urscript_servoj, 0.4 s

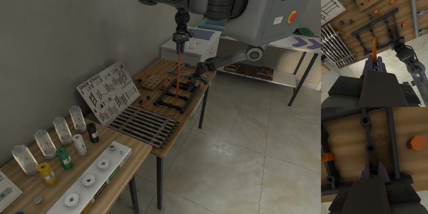R joints 13 5 -38 58 -13 -46 19, 454 -51 20, 27 16 -95, 51 -86 0, 25. L joints 92 23 -106 103 -75 -2 164, 437 90 363, 0 0 -100, -9 -100 0, 15. Torso joints 623. Base. Camera -514 846 862, 66 -42 -62, -54 -84 0
servoj([0.2213, 0.0833, -0.6661, 1.0039, -0.2266, -0.7994, 0.3319]) # right
rq_move(187) # right
servoj([1.5984, 0.4095, -1.8529, 1.8057, -1.3007, -0.0331, 2.8660]) # left
rq_move(215) # left
set_torso([0.623])
set_base([0.000, 0.000, 0.0000])

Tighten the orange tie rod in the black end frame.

servoj([0.2182, 0.0852, -0.6621, 1.0143, -0.2311, -0.8058, 0.3346]) # right
rq_move(255) # right
servoj([1.6669, 0.3895, -1.9366, 1.8194, -1.2324, 0.0113, 2.2395]) # left
rq_move(231) # left
set_torso([0.621])
